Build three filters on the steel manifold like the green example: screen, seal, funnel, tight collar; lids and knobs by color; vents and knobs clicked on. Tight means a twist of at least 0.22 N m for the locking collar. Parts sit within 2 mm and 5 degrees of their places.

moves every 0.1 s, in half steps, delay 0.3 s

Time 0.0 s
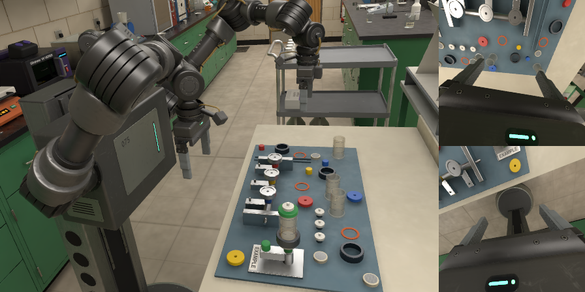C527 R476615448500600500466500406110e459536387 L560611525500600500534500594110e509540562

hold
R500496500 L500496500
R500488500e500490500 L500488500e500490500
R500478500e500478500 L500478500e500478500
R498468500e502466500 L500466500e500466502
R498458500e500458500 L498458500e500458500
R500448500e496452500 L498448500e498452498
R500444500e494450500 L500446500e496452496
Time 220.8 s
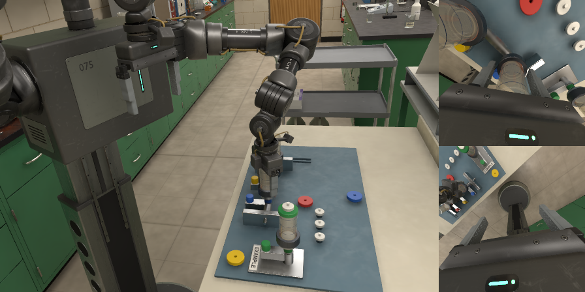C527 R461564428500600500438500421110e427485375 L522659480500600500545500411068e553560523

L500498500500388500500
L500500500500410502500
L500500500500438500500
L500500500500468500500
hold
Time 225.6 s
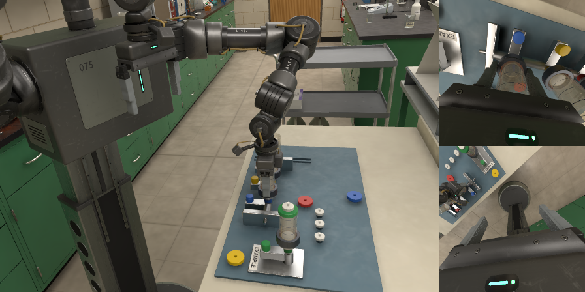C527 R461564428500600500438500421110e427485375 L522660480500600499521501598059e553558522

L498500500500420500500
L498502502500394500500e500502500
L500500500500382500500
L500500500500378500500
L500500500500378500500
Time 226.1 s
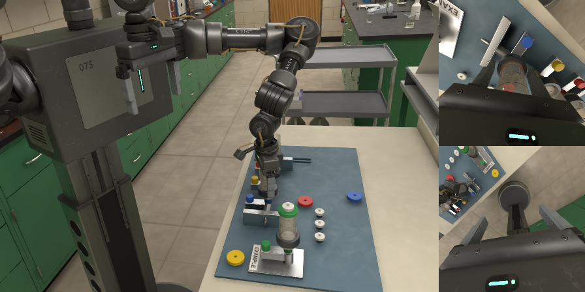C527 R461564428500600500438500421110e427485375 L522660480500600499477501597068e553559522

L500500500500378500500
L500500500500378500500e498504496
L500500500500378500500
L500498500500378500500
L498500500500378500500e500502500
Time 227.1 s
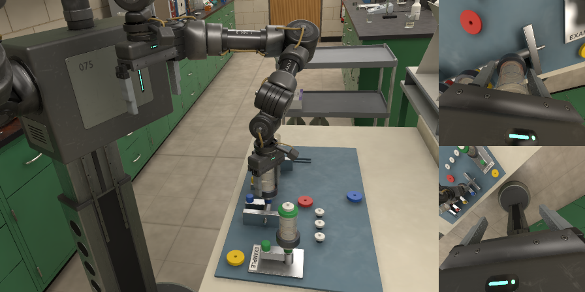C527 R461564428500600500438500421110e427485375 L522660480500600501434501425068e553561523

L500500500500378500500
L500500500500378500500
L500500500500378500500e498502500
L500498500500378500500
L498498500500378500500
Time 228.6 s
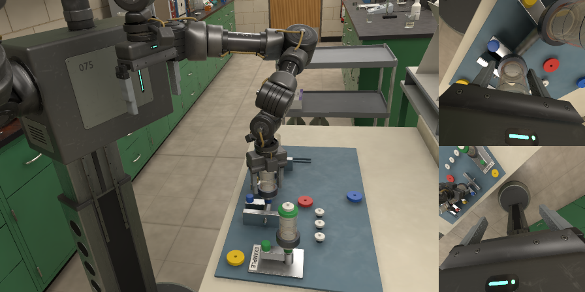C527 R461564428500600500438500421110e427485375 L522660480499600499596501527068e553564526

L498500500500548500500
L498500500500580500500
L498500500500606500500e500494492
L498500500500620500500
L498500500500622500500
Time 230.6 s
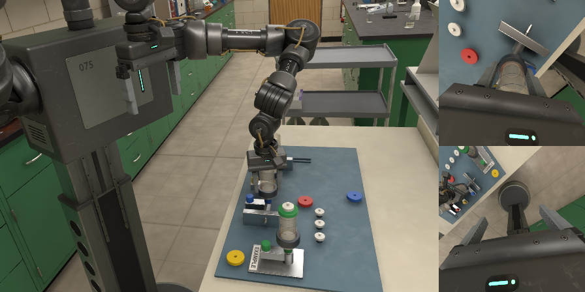C527 R461564428500600500438500421110e427485375 L522660480501600500400501507058e553560522

L498500500500456498500
hold
hold
hold
hold
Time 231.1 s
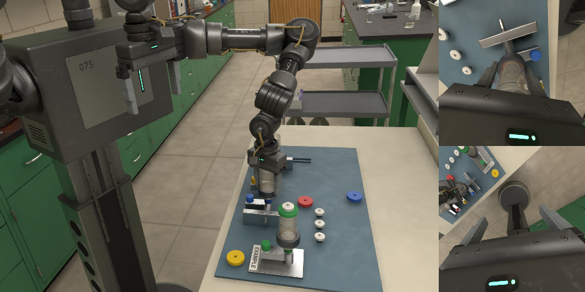C527 R461564428500600500438500421110e427485375 L523660480501600500418500558058e553559522

L498500498500516500500
L498500498500532500500
L498500498500538500500
L498500500500534500500
L498500500498522500500
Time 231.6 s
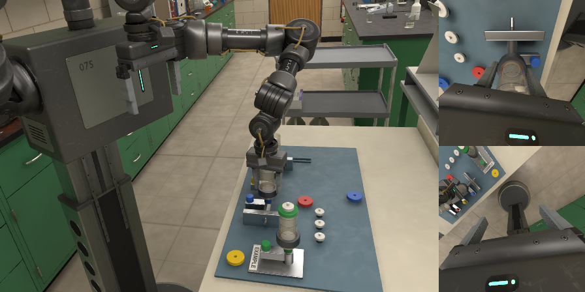C527 R461564428500600500438500421110e427485375 L523660480501600500412501548058e553560522

hold
hold
L498500500500504500511
hold
hold
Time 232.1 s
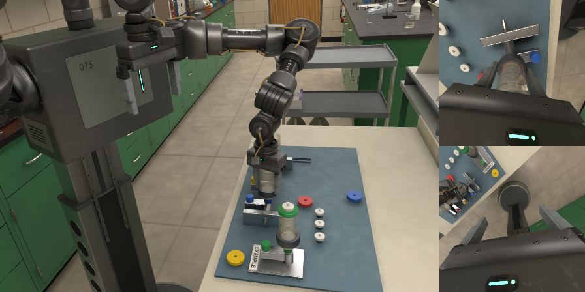C527 R461564428500600500438500421110e427485375 L522660480501600499422501562058e553560523

L498496500500502500500
L500486500
L502470500
L500442500
L500416498
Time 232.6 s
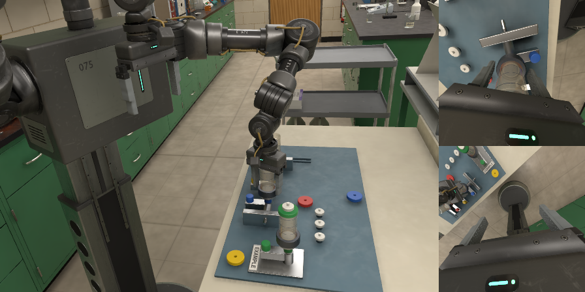C527 R461564428500600500438500421110e427485375 L522660480501600499422501563069e553560523

L500402498
L496402494502504500500e496418498
L481430470502512500500
L467466445502522500500
L459510429500528500500
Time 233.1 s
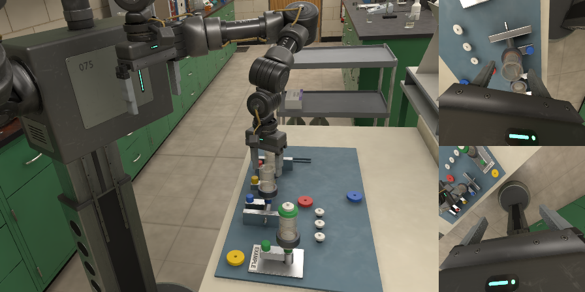C527 R461564428500600500438500421110e427485375 L522641480501600499423501563069e554548525

L458542423500530500500
L459560427500528502500
L459564431500528502500e480550406
L459564433498528500500
L459564431498528498500
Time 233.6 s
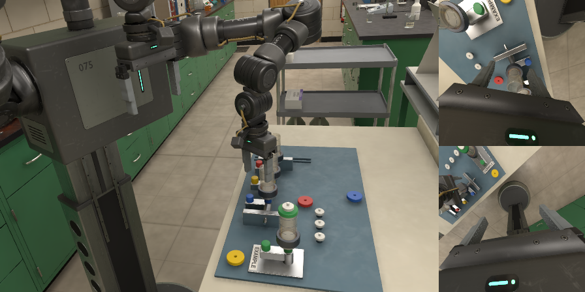C527 R461564428500600500438500421110e427485375 L514640464501600500438501578069e552544506

L461564431500528500500
L461564429500528500500
L461564431498526500500
L463560437498526500500
L469554449498522500500
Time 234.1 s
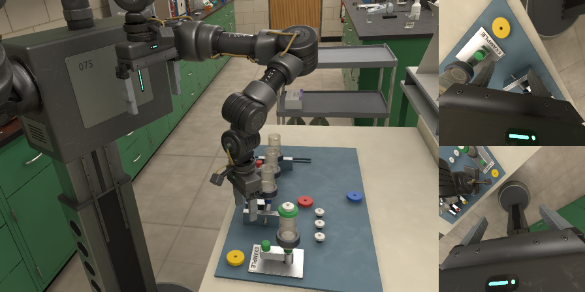C527 R461564428500600500438500421110e427485375 L503657447500600500459500591069e545557483

L477546460498516500500
L486534476498508500500
L494522490500504500500
L500512498
L500504500
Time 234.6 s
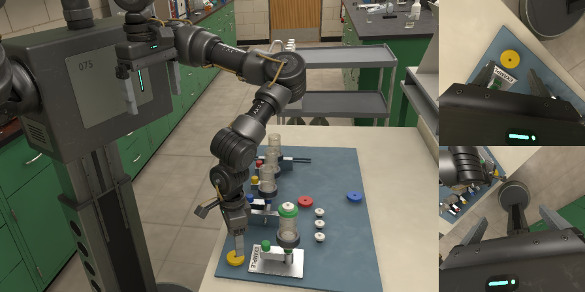C527 R461564428500600500438500421110e427485375 L495671433500600499477501597069e535570469

hold
hold
L500510500500500500493
L500522498
L500532500
L500534500
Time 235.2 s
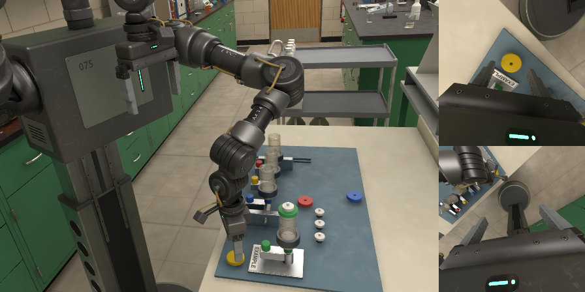C527 R461564428500600500438500421110e427485375 L495673432500600500478500598069e533572468

L500528500
L498518500
hold
hold
hold
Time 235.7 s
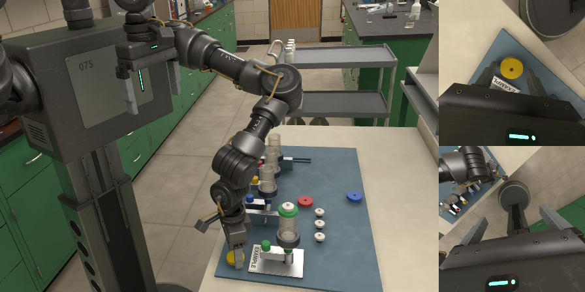C527 R461564428500600500438500421110e427485375 L495680432500600500478500598062e532577468

L500500500498500500474
hold
hold
hold
hold
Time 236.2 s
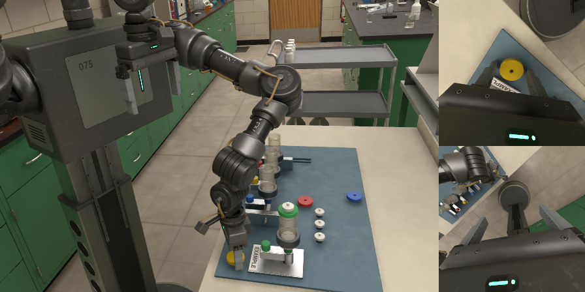C527 R461564428500600500438500421110e427485375 L495681432500600499478501598062e531578468

L500498500
L500484500
L500466500
L502436502
L506412504e516426496
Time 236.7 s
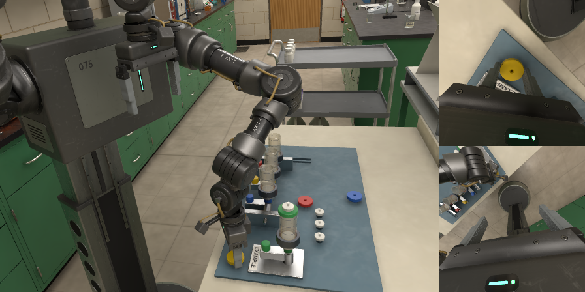C527 R461564428500600500438500421110e427485375 L495681432500600499478501598047e532578468

L520398510e524416510
L534396519502498500500
L553404533
L567418545502498500500
L577434556
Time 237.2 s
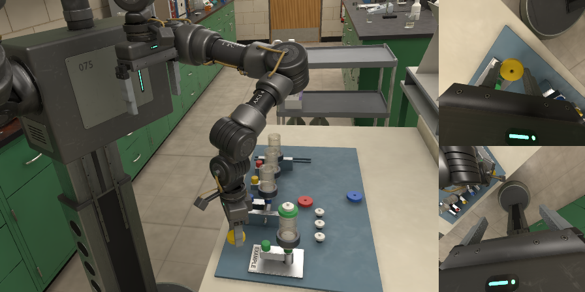C527 R461564428500600500438500421110e427485375 L498661433500600498478502598047e536564469

L579446566500496500500
L576456577
L570462585502496500500
L562464593e524464612
L552462597500498500500e516466620
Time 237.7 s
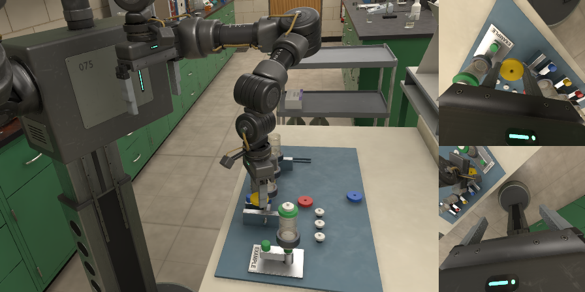C527 R461564428500600500438500421110e427485375 L515642447500600498476502597047e547547488

L538464601500498500500e508472620
L528464605502496500500
L518466610502496500500
L508470610
L498480610502498500500
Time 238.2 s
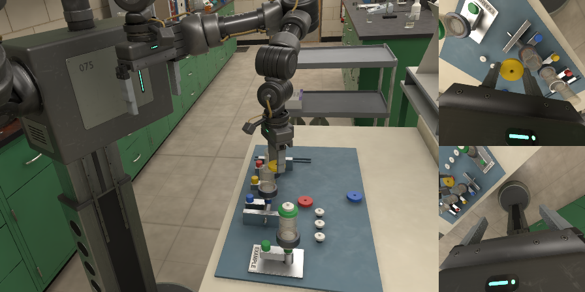C527 R461564428500600500438500421110e426485375 L529633472500600499474501596047e553539519

L490492604502496500500
L488514584
L489530560500498500500
L493532532
L496524512e498508508
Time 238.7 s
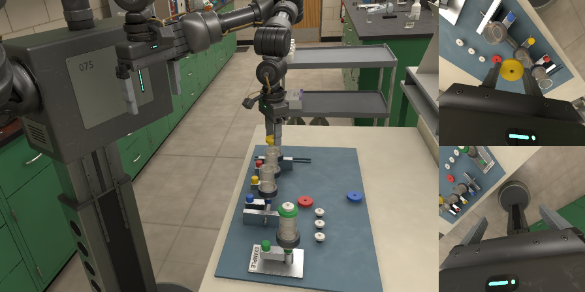C527 R461564428500600500438500421110e427485375 L529628499500600499471501596047e548538551

L498514502e502498498
Le500502496
hold
hold
hold
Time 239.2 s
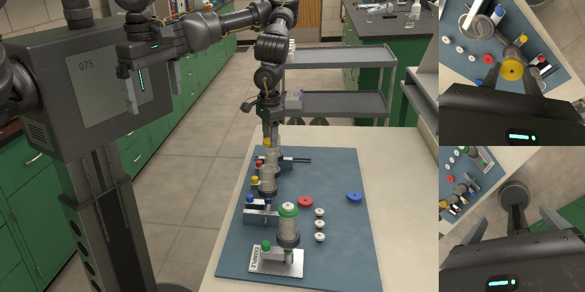C527 R462564428500600500438500421110e427484375 L528634506500600499470501596047e546542559

hold
hold
L502508500
L504516500
L502520500
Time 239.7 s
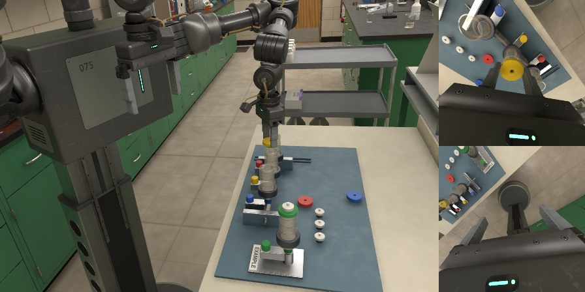C527 R461564428500600500438500421110e426485375 L528634506500600499470501596047e546543559

L502518500
L500516500
L500512500
L498512500
L500512500
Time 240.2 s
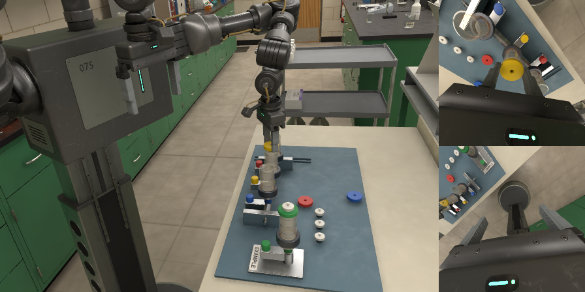C527 R461564428500600500438500421110e426485375 L529638506500600499470501596047e546545559

L500508500
L500504500
hold
hold
L500500500
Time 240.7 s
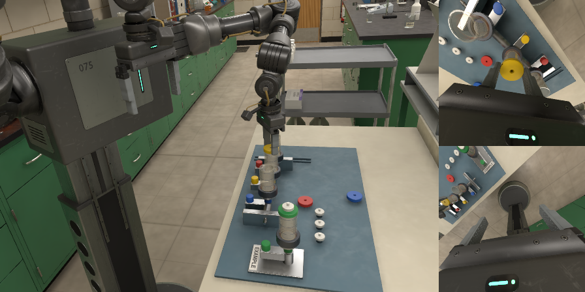C527 R461564428500600500438500421110e426485375 L529640506500600499471501596047e547547558

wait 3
L500502500500500500515
L500504500
hold
L500500500
L500486500
L504472496
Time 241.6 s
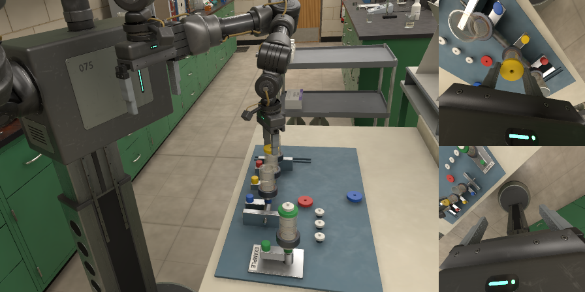C527 R461564428500600500438500421110e426485375 L529640506500600499471501596053e547547558

L524458482500492500500
L545456467502486500500
L567478451502480500500
L581508440500476500500e517494450
L579540442500476500500e519510444
